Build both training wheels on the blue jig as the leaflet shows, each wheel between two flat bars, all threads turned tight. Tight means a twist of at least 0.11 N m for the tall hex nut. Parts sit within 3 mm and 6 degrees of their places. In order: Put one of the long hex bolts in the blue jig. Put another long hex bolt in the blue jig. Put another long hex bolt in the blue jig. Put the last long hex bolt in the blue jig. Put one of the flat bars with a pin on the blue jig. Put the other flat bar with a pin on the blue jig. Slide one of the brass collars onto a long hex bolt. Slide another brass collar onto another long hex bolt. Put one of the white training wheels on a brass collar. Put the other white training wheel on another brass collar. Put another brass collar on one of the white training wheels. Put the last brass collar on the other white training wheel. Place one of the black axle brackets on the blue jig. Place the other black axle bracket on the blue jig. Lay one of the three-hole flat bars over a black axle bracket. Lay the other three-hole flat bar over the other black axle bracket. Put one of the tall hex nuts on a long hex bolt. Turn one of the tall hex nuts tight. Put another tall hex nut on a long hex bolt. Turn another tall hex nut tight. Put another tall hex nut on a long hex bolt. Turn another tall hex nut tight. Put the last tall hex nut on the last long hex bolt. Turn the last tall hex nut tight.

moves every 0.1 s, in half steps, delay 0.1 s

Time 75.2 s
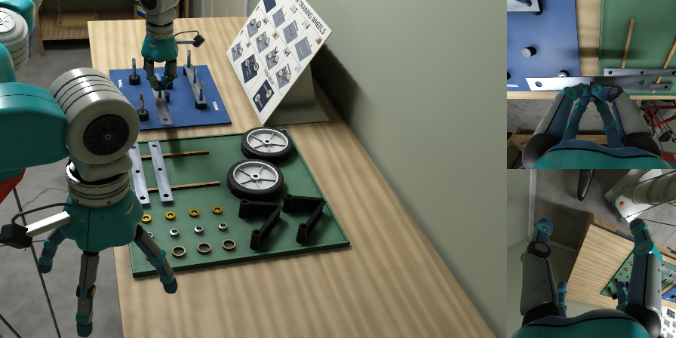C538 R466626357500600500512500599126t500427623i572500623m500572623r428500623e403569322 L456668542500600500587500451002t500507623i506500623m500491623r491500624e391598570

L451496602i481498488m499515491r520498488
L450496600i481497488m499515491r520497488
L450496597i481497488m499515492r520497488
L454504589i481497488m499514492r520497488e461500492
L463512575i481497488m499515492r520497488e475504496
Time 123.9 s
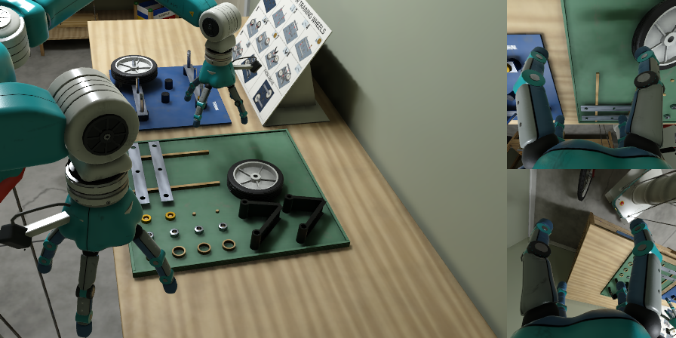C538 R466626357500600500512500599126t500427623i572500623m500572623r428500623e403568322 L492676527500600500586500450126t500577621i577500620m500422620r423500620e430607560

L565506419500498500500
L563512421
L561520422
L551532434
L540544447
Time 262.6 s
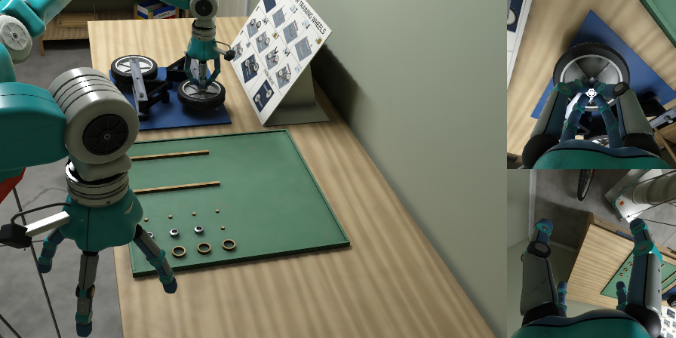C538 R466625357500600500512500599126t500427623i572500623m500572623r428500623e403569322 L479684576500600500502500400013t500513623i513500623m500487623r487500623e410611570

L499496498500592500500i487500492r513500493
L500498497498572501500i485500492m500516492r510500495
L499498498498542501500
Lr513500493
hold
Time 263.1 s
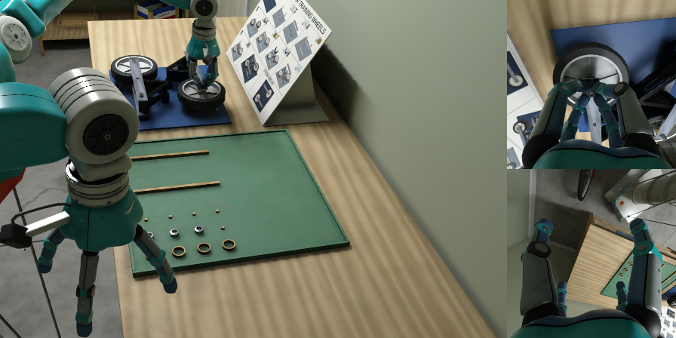C538 R466626357500600500512500599126t500427623i572500623m500572623r428500623e403569322 L479684576500600500443500418012t500513623i514500623m500488623r487500623e410611570

hold
Lt500484491i477500486m501522486r522500487
L499498498500504500500t500479487i470500479m501529479r529500480
L499498498500520500500t500479486i470500478m501530478r529500479
L499498498499540498500m501529479
L497498500499558498500m501528479
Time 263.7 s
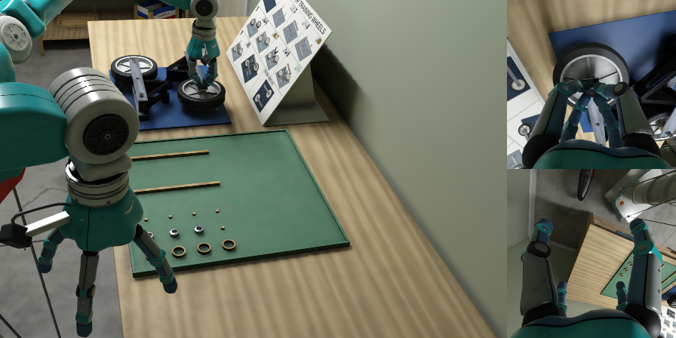C538 R466626357500600500512500599126t500427623i572500623m500572623r428500623e403569322 L480684576500600500435500424011t500513623i513500623m500489623r487500623e410611570

L497496500500570500500i472500479m501527480
L497496500500566500500
L497498500500552500500t500483490i479501487m501522486r522501486
L496504501501530502500t500498499i495500498m500505498r506500497
L497506500t500505502i503500501m500497501r497500501
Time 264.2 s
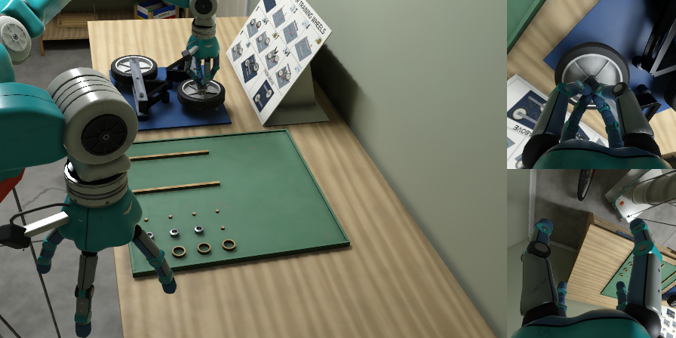C538 R466625357500600500512500599126t500427623i572500623m500572623r428500623e403569322 L480683576501600500406501465005t500510621i510500621m500492622r490500622e410611570

Lt500506502i505500501m500496501r495500501
L497506500498502501500t500508502i506500501m500494501r494500501
Lt500509502i507500501m500493501r493500501
Lt500515502i509500501m500485501r490500501
Lt500510501m500484501
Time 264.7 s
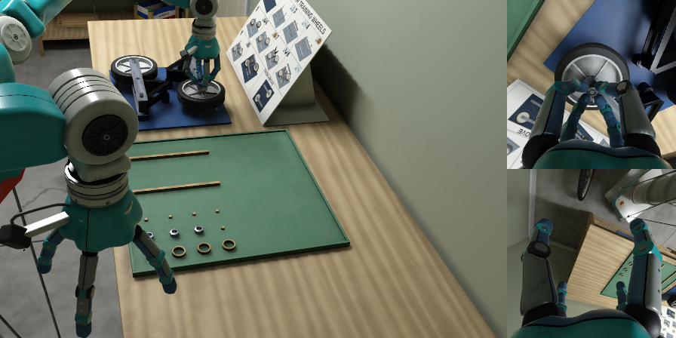C538 R466626357500600500512500599126t500427623i572500623m500572623r428500623e403569322 L480684576500600500405500468017t500517623i516500622m500487622r484500623e410611570

Lt500504500i506500501m500485501
Lm500495501
Lm500501501
Lm500504500
hold
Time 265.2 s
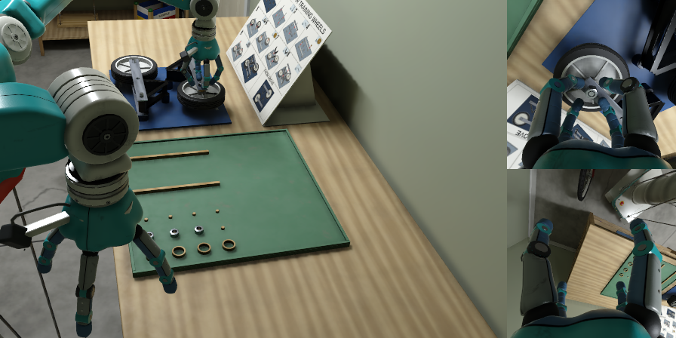C538 R466625357500600500512500599126t500427623i572500623m500572623r428500623e403569322 L479684576500600500405500468036t500524623i523500623m500474623r477500623e410611570

hold
L498496501500480500500
L500496503500460500500
L498496501500442500500
L500498500502432499500
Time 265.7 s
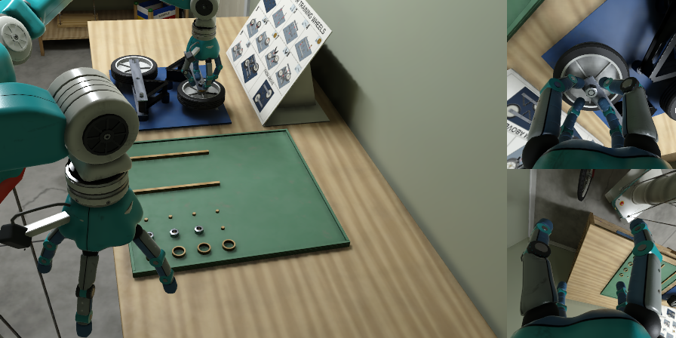C538 R466625357500600500512500599126t500427623i572500623m500572623r428500623e403569322 L479684577500600500413499450034t500524623i523500623m500476623r477500623e410611570

L498500501502436499500
L498500501500450500500t500496500i497500500m500504500r504500500
L497500500500472500500i496500500m500505500r505500500
L499498498t500495500m500505500r505500500
Lt500495500i496500500m500505500r505500500
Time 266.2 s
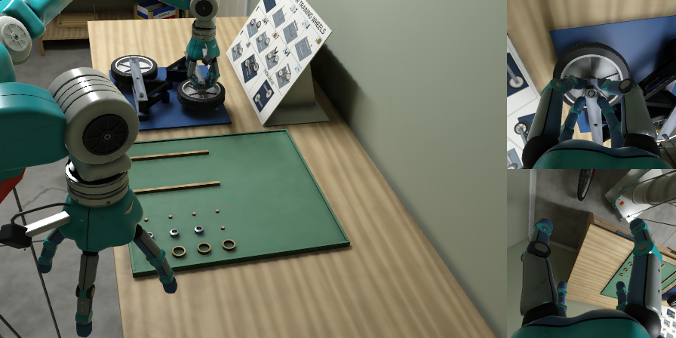C538 R466626357500600500512500599126t500427623i572500623m500572623r428500623e403569322 L479685576500600500442500418028t500520623i521500623m500479623r480500623e410612570

Lt500495500i496500500m500505500r505500500
Lt500495500i496500500m500505500r505500500
Lt500495500i496500500m500505500r505500500
Lt500495500i495500500m500505500r506500500
Lt500501500i498500500m500506500r501500500
Lt500491495i486500493m500515492r515500492
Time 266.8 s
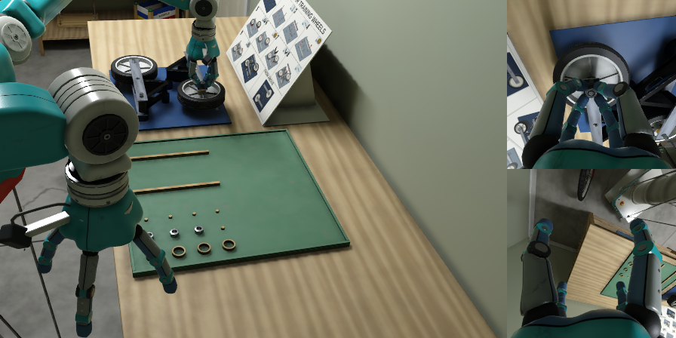C538 R466625357500600500512500599126t500427623i572500623m500572623r428500623e403569322 L479685576500600500442500418014t500513624i516500624m500486624r485500624e410611570

Lt500481487i473500481m500527480r528500479
Lt500473480i465500470m500535468r537500468
L500496500500502500500t500477484i469500476m500531475r533500474
L499496498500518500500t500481488i476500484m500523483r526500482
L499496498500538500500t500481488m500521485r525500483
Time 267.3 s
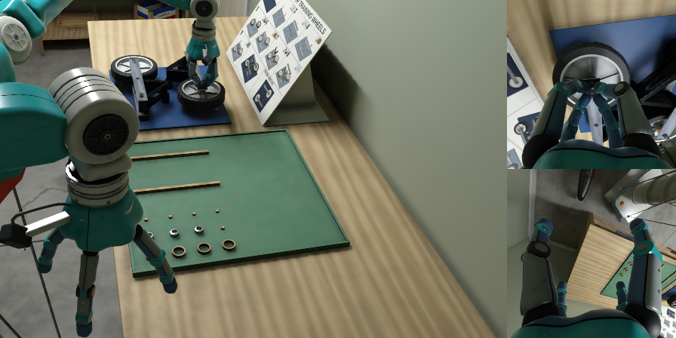C538 R466625357500600500512500599126t500427623i572500623m500572623r428500623e403569322 L479685577500600500440500420010t500514623i513500622m500490622r488500622e410612570

L497496500499558498500t500480487e502492499
L498498501499570498500t500477485i473501481m500525482r528501479
L498498501500564500500t500476483i470501478m500529478r531501476
L500498500500550500500t500480488i476501484m500525483r526501482
L500496500500530500500t500493497i491500496m500510495r509500496
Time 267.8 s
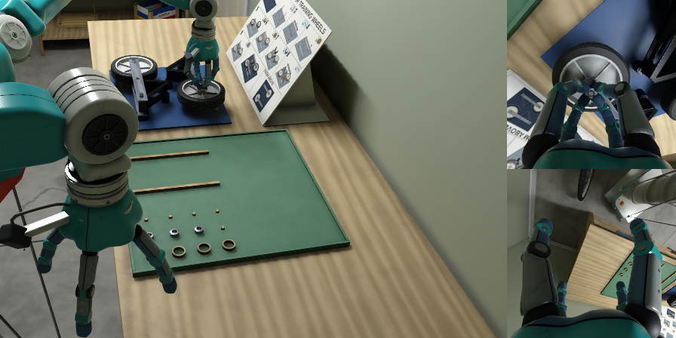C538 R466625357500600500512500599126t500427623i572500623m500572623r428500623e403568322 L479685577500600500409500459012t500513622i514500622m500488622r490500621e410611570

L500494497t500502500i498500499m500499500r496500501
Lt500503500i499500499m500498500r494500501
Lt500504500i501500499m500497500r494500501
Lt500504500i502500499m500496500r494500501
Lt500508500i508500500m500491500r491500501
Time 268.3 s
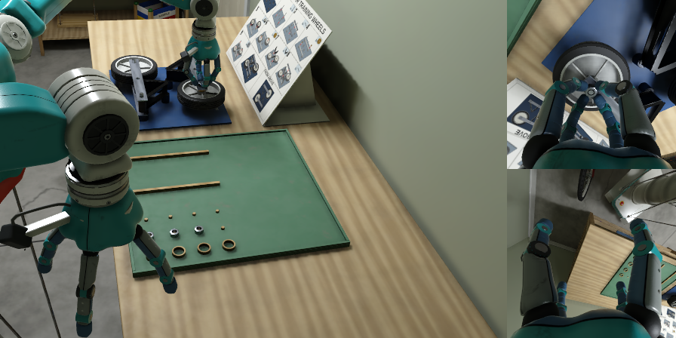C538 R466626357500600500512500599126t500427623i572500623m500572623r428500623e403568322 L480685577500600500405500468018t500517623i516500622m500485623r486500622e410611570

L497496500t500506500i506500500m500491500
Li505500501m500494500r494500500
hold
Lr498500500
hold
hold
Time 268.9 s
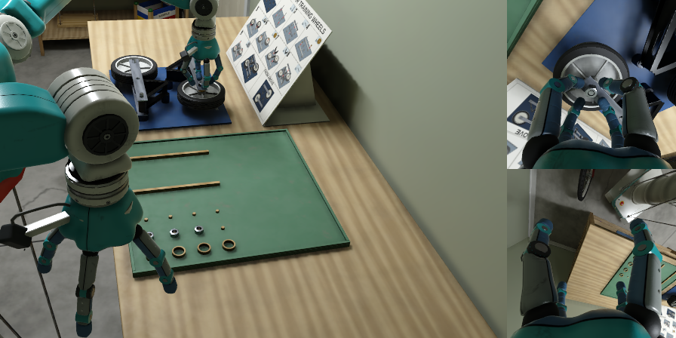C538 R466626357500600500512500599126t500427623i572500623m500572623r428500623e403568322 L479684576500600500405500468033t500523623i523500623m500477623r477500623e410611570

L499480496500498500500
L501462484500490500500
L503458460500472500500
L504464435500456500500
L506474411500442500500
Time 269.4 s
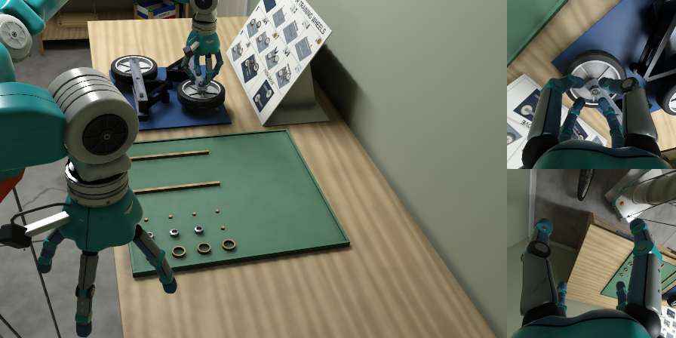C538 R466625357500600500512500599126t500427623i572500623m500572623r428500623e403568322 L480678571500600500411500455033t500523623i523500623m500477623r477500623e409609570

L506486398500430500500
L507494392500426500500
L506498391500424500500
L506498391500424500500
L507498392500424500500
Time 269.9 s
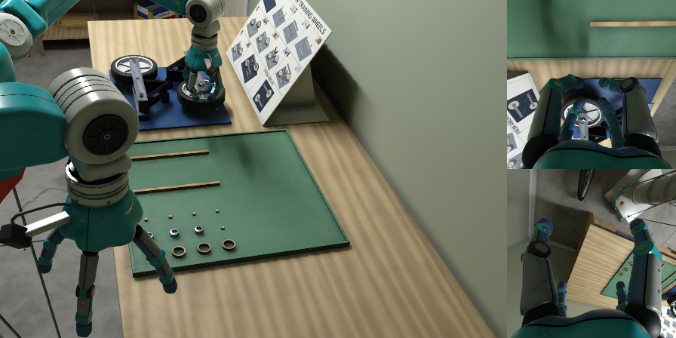C538 R466626357500600500512500599126t500427623i572500623m500572623r428500623e403568322 L482676543500600500456500410033t500523623i523500623m500477623r477500623e414611569

L506498391499424498500e551528482
L506498391499424498500
L506496391500424500500
L506498391500424500500
L506500391500426500500
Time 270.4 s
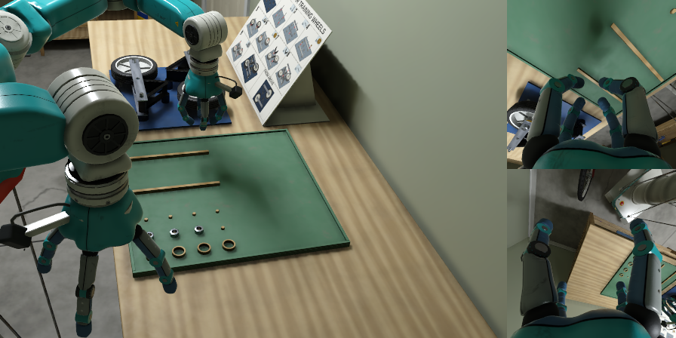C538 R466625357500600500512500599126t500427623i572500623m500572623r428500623e403569322 L483675514500600500523500403033t500523623i523500623m500477623r477500623e428620564

L506500391500426500500
L506500391500424500500
L505504394500424500500
L505508394499424498500
L505514394499426498500
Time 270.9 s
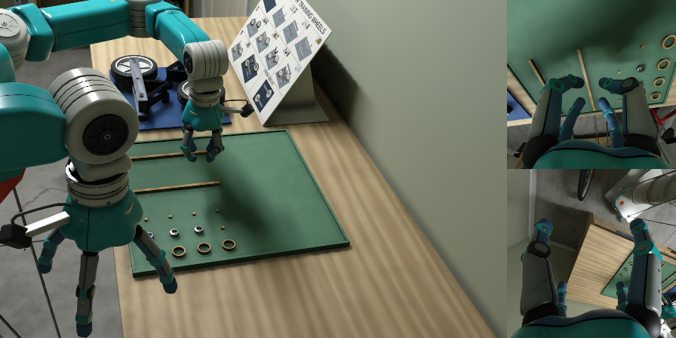C538 R466626357500600500512500599126t500427623i572500623m500572623r428500623e403569322 L485677485500600500579500439033t500523623i523500623m500477623r477500623e447629548

L506522401500430500500
L505530409500438500500
L502544426500448500500
L501552442499458498500
L501552464499474498500
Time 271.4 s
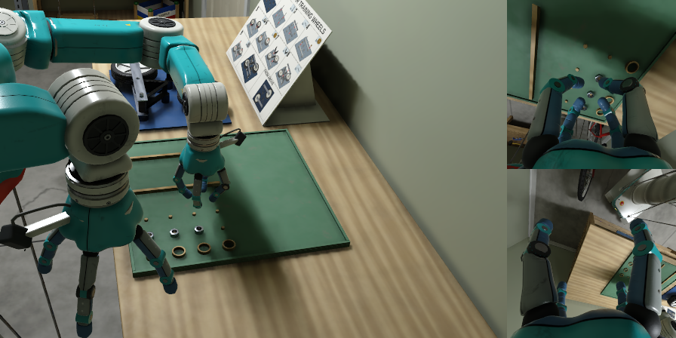C538 R466626357500600500512500599126t500427623i572500623m500572623r428500623e403569322 L487686461500600500600500491033t500523623i523500623m500477623r477500623e459637529

L500542483500488500500
L498524497
hold
L498498501499500498500
hold
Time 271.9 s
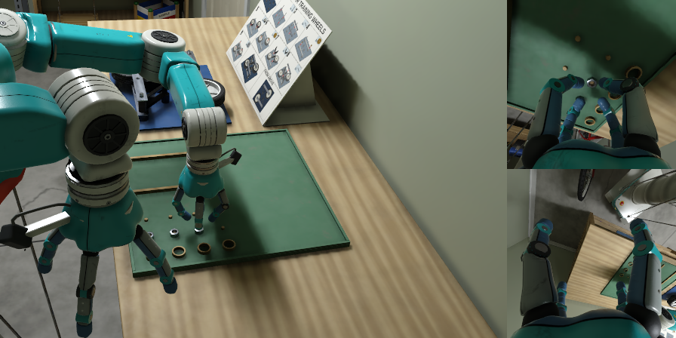C538 R466626357500600500512500599126t500427623i572500623m500572623r428500623e403569322 L487694457500600500600500500033t500523623i523500623m500477623r477500623e460642524

hold
hold
hold
L497510500
L498522497
L498528497
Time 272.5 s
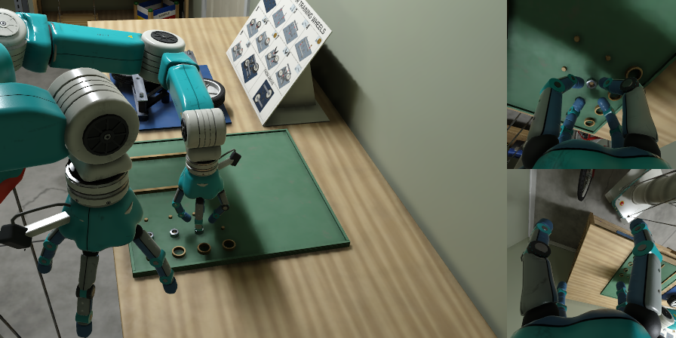C538 R466626357500600500512500599126t500427623i572500623m500572623r428500623e403569322 L487695457500600500600500500033t500523623i523500623m500477623r477500623e459642524

L497526500
L498522501
L498516501
hold
hold
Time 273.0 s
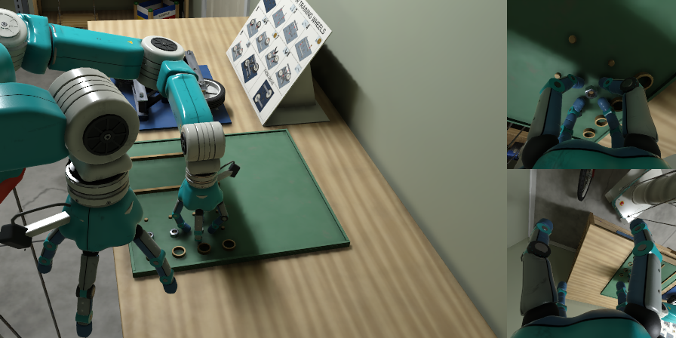C538 R466626357500600500512500599126t500427623i572500623m500572623r428500623e403569322 L487701457500600500600500500033t500523623i523500623m500477623r477500623e459646524

Lt500497500i497500500m500503500r504500500
Lt500496500i496500500m500504500
Lr504500500
Lt500496500i496500500m500504500r504500500
Lt500496500i496500500m500504500r504500500
Lt500496500i496500500m500504500r504500500
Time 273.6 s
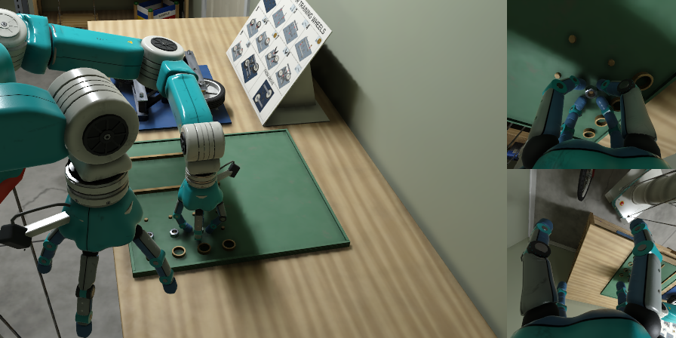C538 R466626357500600500512500599126t500427623i572500623m500572623r428500623e403569322 L487701457500600500600500500024t500518623i519500623m500481623r481500623e459646524

Lt500496500i496500500m500504500r505500500
Lt500496500i496500500m500504500
Lt500496500i496500500m500504500r505500500
Lt500499500i496500500m500505500r505500500
Lt500499499i498500499m500502499r502500499
L498502501t500495497i492500496m500508496r507500496
